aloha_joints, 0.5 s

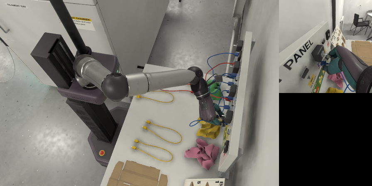R joints 32 62 60 86 63 -75 -14, 726 -78 309, 70 -2 -72, 1 -100 4, 4, tips 12 34 124, 15 61 126, 7 45 63, -10 43 56, -22 42 51. Torso joints 807. Base. Camera 635 -531 1276, -27 45 -85, 94 30 -14
[0.556, 1.085, 1.049, 1.506, 1.094, -1.309, -0.251, 0.04, 0.012, 0.034, 0.124, 0.015, 0.061, 0.126, 0.007, 0.045, 0.063, -0.010, 0.043, 0.056, -0.022, 0.042, 0.051, 0.807, 0.000, 0.000, 0.000]

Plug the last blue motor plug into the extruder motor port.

[0.576, 1.092, 1.076, 1.492, 1.121, -1.274, -0.253, 0.00, 0.019, 0.051, 0.118, 0.018, 0.042, 0.119, 0.006, 0.045, 0.063, -0.010, 0.043, 0.056, -0.022, 0.042, 0.051, 0.807, 0.000, 0.000, 0.000]
